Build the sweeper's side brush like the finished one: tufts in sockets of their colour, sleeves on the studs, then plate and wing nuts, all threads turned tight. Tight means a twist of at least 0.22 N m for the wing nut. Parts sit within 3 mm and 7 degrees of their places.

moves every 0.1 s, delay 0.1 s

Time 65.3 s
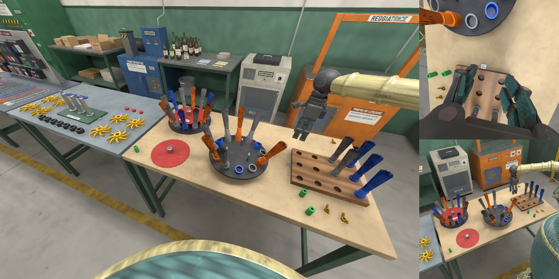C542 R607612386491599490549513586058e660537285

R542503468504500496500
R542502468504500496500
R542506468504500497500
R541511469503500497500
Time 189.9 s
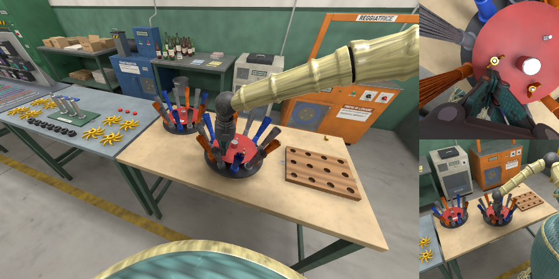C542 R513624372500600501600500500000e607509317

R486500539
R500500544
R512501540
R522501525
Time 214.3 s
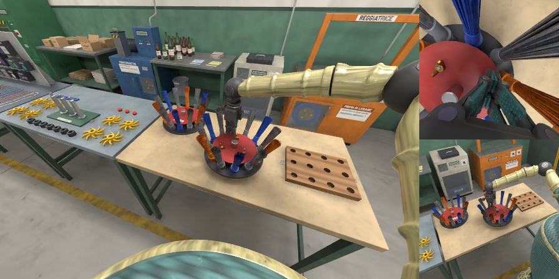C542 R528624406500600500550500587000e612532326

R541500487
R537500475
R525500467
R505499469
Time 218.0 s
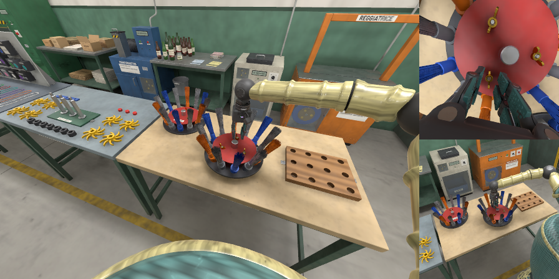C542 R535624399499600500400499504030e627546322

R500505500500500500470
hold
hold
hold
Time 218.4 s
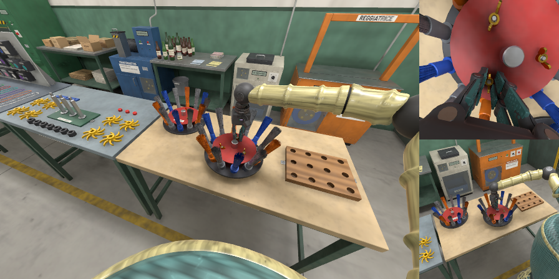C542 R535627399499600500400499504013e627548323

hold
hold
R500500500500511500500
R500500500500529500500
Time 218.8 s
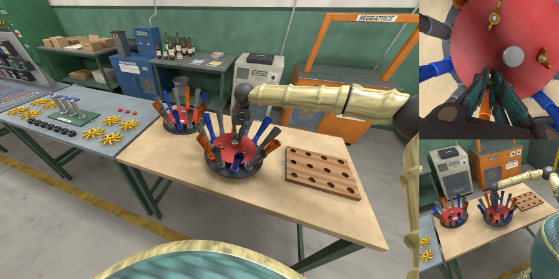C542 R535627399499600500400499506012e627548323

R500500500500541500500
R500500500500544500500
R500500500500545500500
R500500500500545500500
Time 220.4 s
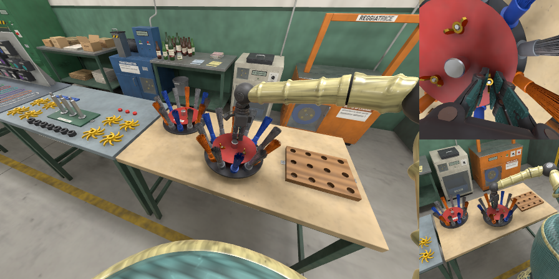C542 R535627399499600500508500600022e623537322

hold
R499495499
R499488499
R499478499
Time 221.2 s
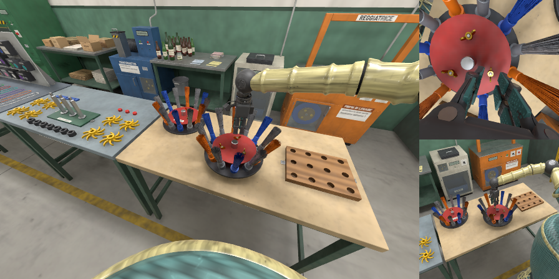C542 R534612397499600500509500600038e623530319

R496453491500500499533
R496457491
R497462492
R497471494
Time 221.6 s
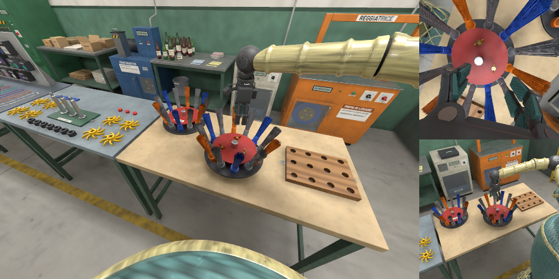C542 R533592393500600501509499600080e623520314

R498482495
R499491497
R500496499
hold
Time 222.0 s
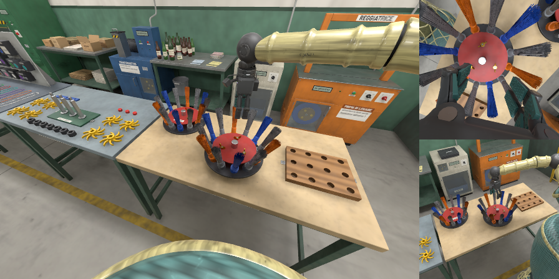C542 R532585392500600500509500600080e623516311

hold
hold
hold
hold
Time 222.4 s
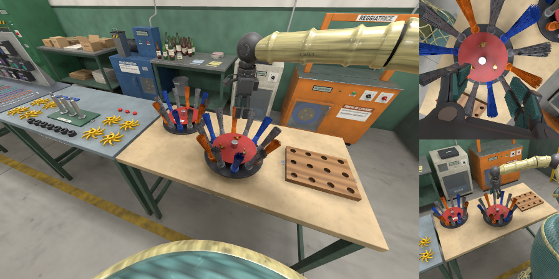C542 R532585392500600500509500600080e623516311

hold
hold
hold
hold
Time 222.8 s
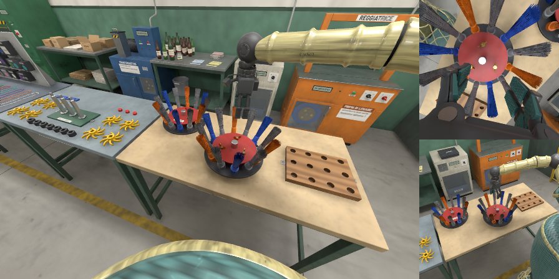C542 R532585392500600500509500600080e622516311

done
